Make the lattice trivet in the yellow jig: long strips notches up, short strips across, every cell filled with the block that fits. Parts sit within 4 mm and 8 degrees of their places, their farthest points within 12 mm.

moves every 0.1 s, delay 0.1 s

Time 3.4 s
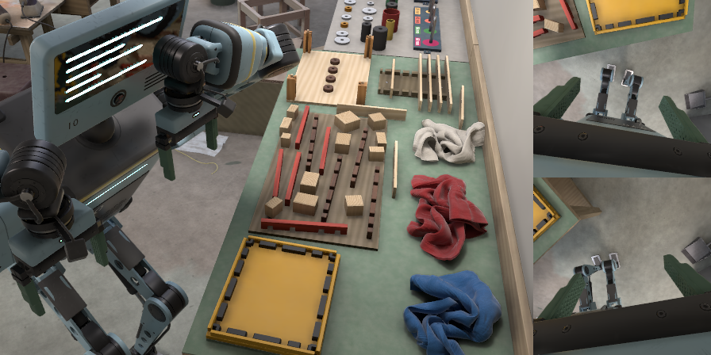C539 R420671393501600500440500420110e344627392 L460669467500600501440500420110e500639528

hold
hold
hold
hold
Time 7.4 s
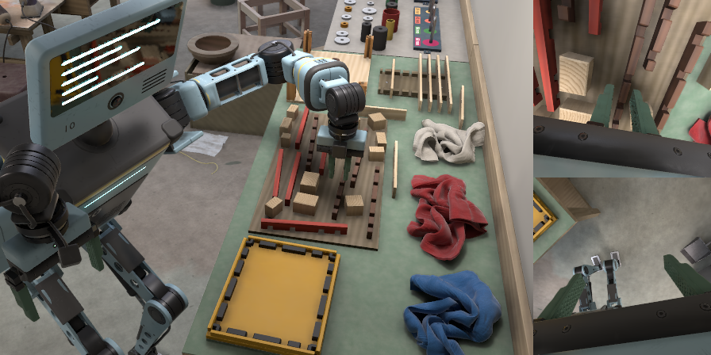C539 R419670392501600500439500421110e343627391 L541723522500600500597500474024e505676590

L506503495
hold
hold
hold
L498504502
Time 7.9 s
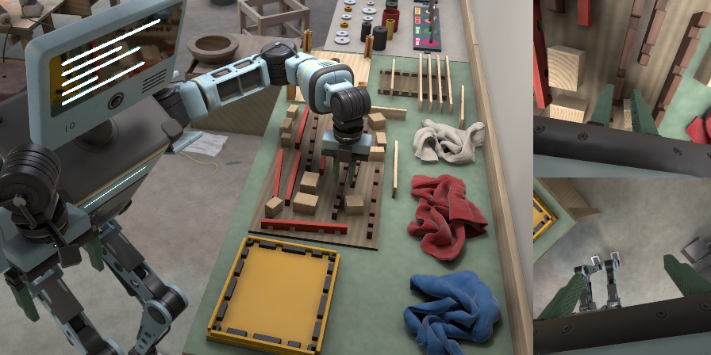C539 R419671392501600500439500421110e343627391 L543724521500600500597500474024e506676588

L496509503
L497515502
L499518501
L500516500
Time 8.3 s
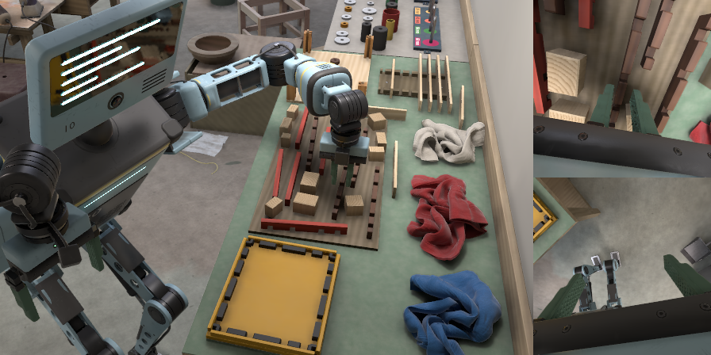C539 R419670392501600500439500421110e343627391 L542727522500600500597500474024e505677589

L500512500500501500476
L500506500
L500503500
hold
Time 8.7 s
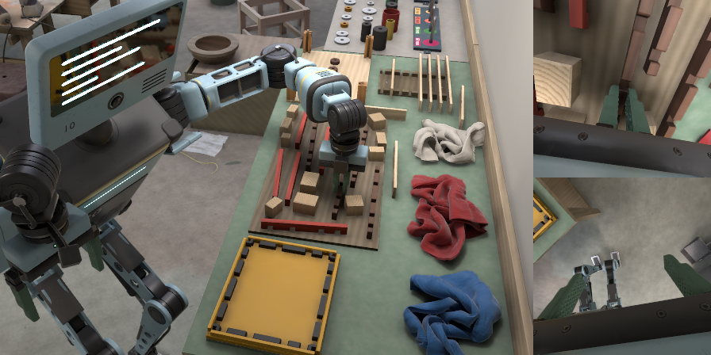C539 R419670392501600500439500421110e343627391 L542732522500600500596500473011e506679590

hold
L500497500
L500489501
L500477500
L499468498500502500500
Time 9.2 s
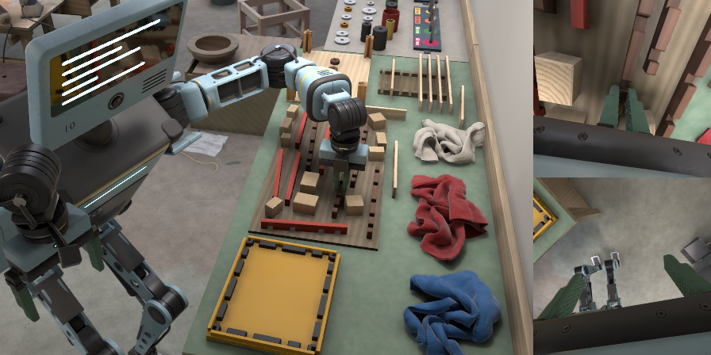C539 R419671392501600500439500421110e343627391 L542730522500600500596500473010e505679590

L497465489500512500500e504485489
L494468479500523500500
L493478473500531499500
L492488470500535500500
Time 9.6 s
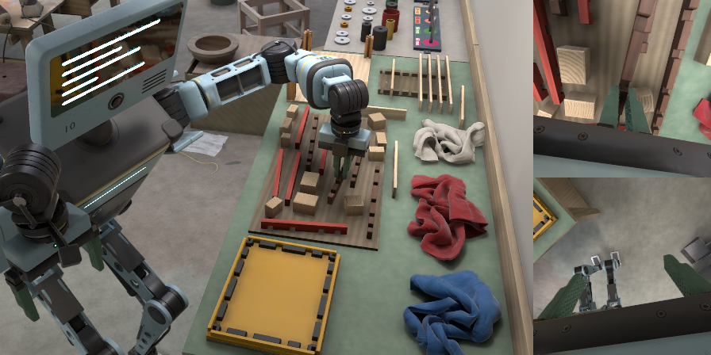C539 R419671392501600500439500421110e343627391 L541717517500600500590500457010e507673586

L492494469500536500500
L493497469500535500500e508492477
L493499469500535499500e507492477
L492499469500536499500e507493475
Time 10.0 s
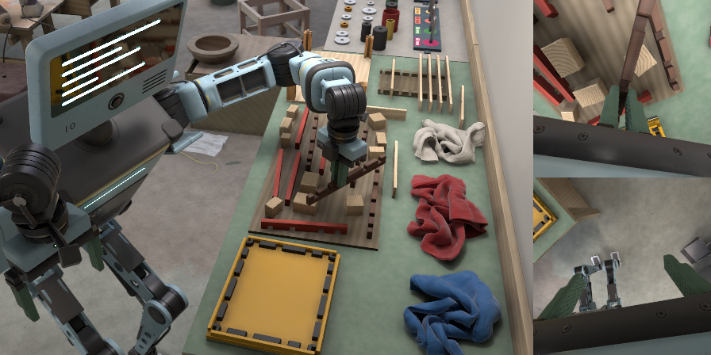C539 R419670392501600500439500421110e343627391 L537713504500600500556500417010e511670576

L492500469500536500500
L493500470500535500500
L493500469500536500500
L492500469500536499500
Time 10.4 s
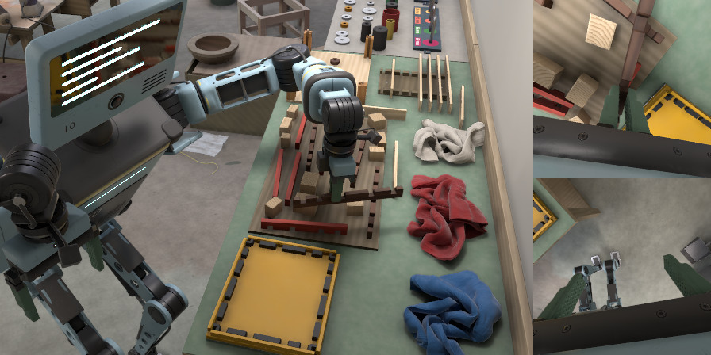C539 R419670392501600500439500421110e343627391 L534713491500600500506500400010e514668565

L492500469500536499500e503496474
L492499469500536500500
L492499469500536500500
L493501469500536500500
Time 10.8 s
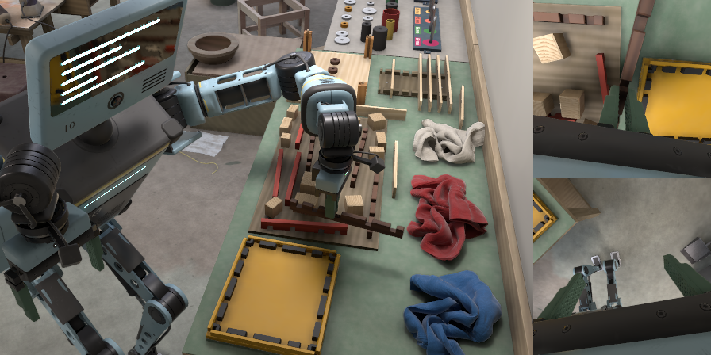C539 R419670392501600500439500421110e343626391 L531713477500600500454500411010e515667552

L493500470500536499500
L492500469500536499500e498498471
L492501469500536500500e497499471
L493502469500536500500e496500471
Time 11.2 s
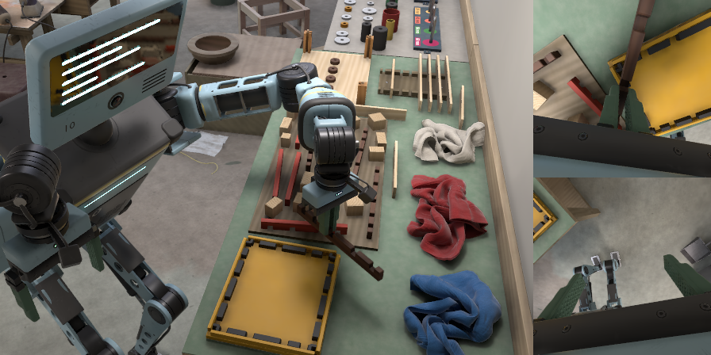C539 R419671392501600500439500421110e343627391 L527713462500600500412500453010e515668536

L493504470500535499500
L492507470500535499500
L493514471500533500500
L495521476500528500500
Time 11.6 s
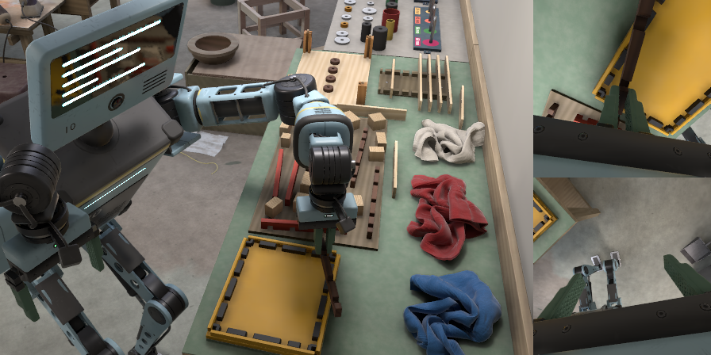C539 R419670392501600500439500421110e343627391 L524715451500600500400500498010e514669526

L497521486499517500500
L499517495499506500500
L500510499
L500504500
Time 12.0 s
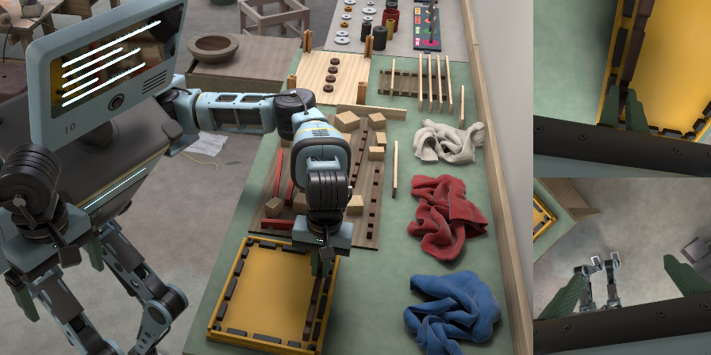C539 R419671392501600500439500421110e343627391 L522723444500600500403500525010e513674520

Le500497500
Re500499500 L500500500500501500500
hold
hold
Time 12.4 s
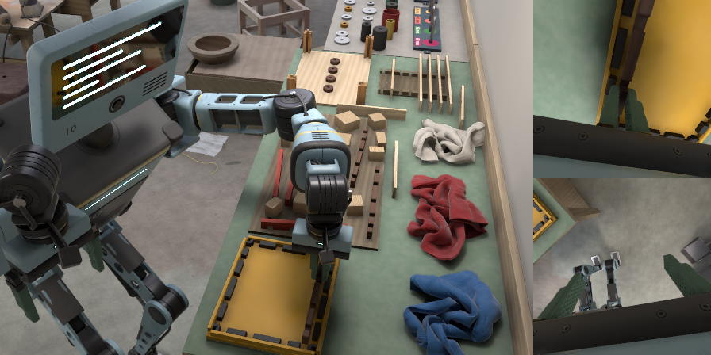C539 R419671392501600500439500421110e343627391 L522724444500600500403500526010e513673520

hold
hold
L499501501501500499500
L499503501
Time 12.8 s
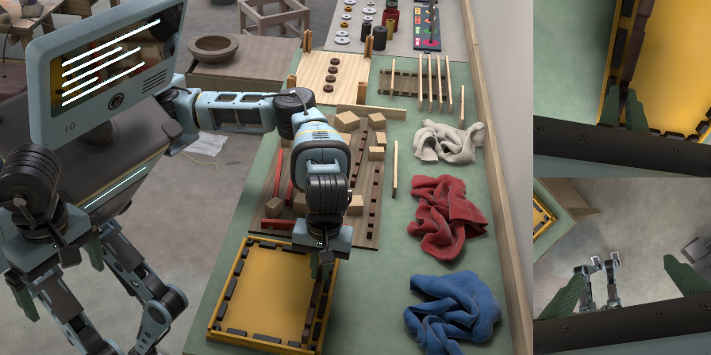C539 R419671392501600500439500421110e343627391 L522724444500600500403500526010e513673520

L499505500
L500507500
L500509500
L500510500
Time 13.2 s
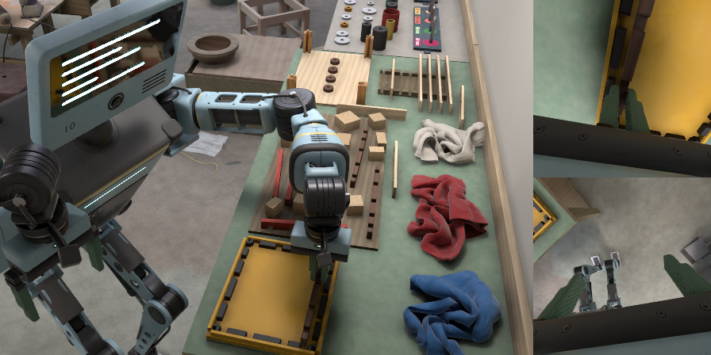C539 R419671392501600500439500421110e343627391 L522727444500600501403500526010e513674520

L500509500
L500506500
L500503500
hold
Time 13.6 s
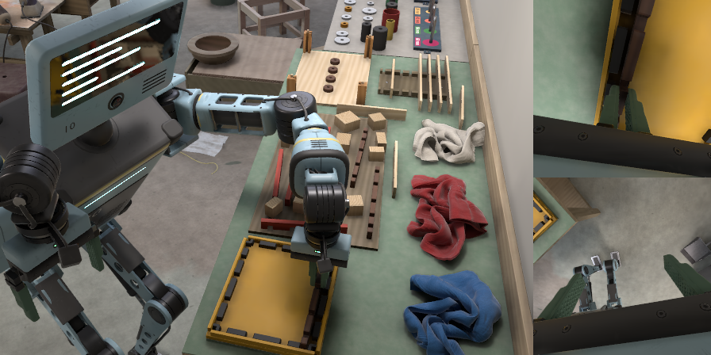C539 R419671392501600500439500421110e343627391 L522730444500600501403500526010e513676520

hold
L500501500500500500510
L500501500500500500507
hold
hold
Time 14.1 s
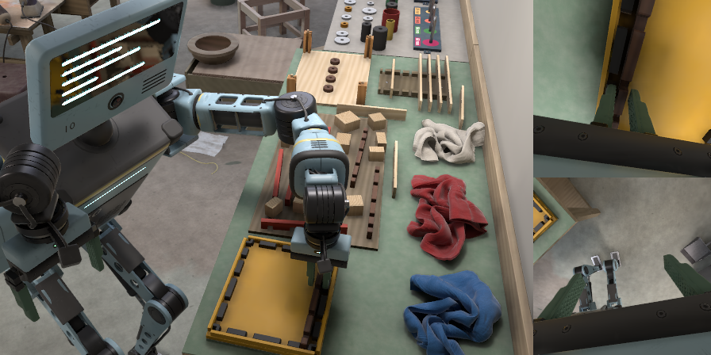C539 R419671392501600500439500421110e343627391 L522730444500600501403500526017e513676520

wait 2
L500496500
L500491500
L500483500
L501478503
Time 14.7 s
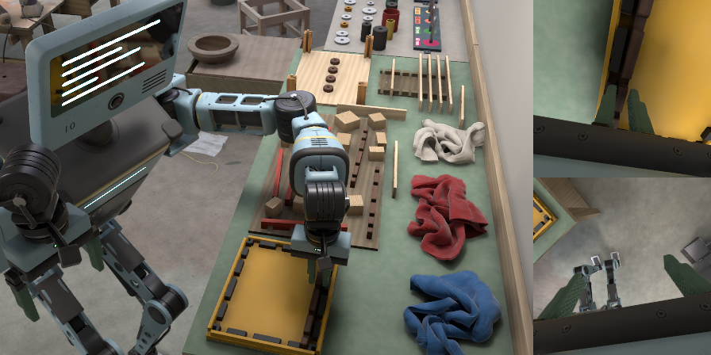C539 R419671392501600500439500421110e343627391 L522728444500600501403500526017e513675520

L506477518
L512479536500500500503
L516486549
L517494552e507497548
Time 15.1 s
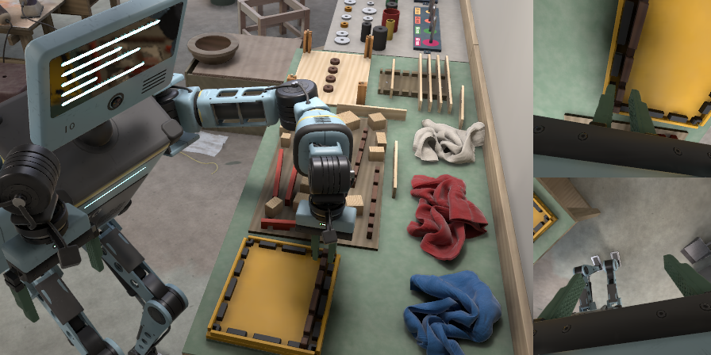C539 R419671392501600500439500421110e343627391 L525718454501600501403500526020e514672527

L517498552e504499549
L517499552e501502550
L517500554
L518500554
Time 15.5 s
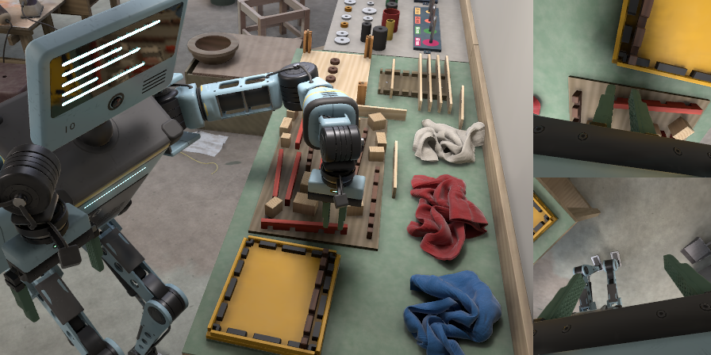C539 R419670392501600500439500421110e343627391 L534717480500600501403500526020e516672554

L517501552
L517500552
L517500552500501500500e488504542
L517500552
